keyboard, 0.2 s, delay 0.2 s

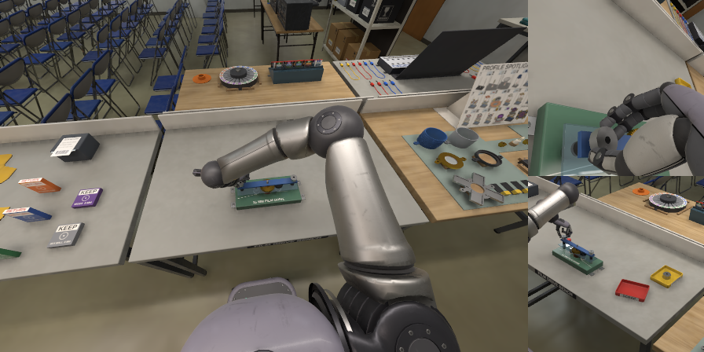R -86 542 351, 0 100 0, 51 0 86, 18, tips 13 23 104, 20 53 105, 4 54 105, -8 36 47. Base. Head -8 55. Camera 1449, 0 82 57, 100 0 0

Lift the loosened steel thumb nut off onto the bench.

> d1 q19 x15
